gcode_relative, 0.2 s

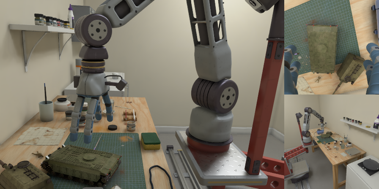R 717 195 181, 0 0 -100, 29 96 0, 126, tips 18 -74 147, 18 74 147, -18 74 147, -18 -74 147. Base. Camera 637 763 420, -8 -96 -25, -100 7 5

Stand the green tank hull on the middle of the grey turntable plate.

G91 G1 X-4.0 Y-18.3 Z-24.6 A-0.2 B-0.4 C-2.3 S126.1
